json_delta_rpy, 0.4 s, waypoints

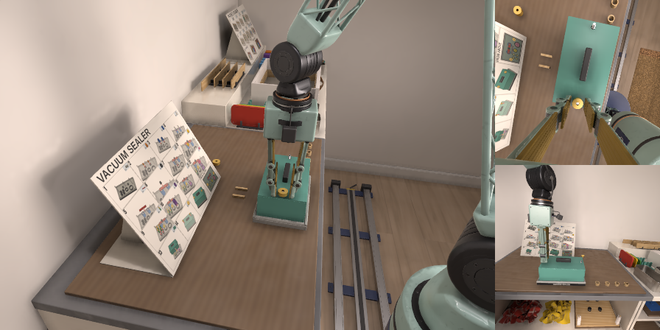R 434 -244 137, 0 0 -100, -100 -8 0, 36. Base. Camera 383 480 674, 17 -82 -55, -98 -22 2

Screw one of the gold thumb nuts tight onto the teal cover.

{"arm": {"position": {"x": 0.1, "y": -0.6, "z": -0.8}, "rotation": {"roll": 0.2, "pitch": 0.1, "yaw": 20.4}, "grip": 0.08}, "base": {"forward": 0.0, "left": -0.1, "turn_left": 0.0}}
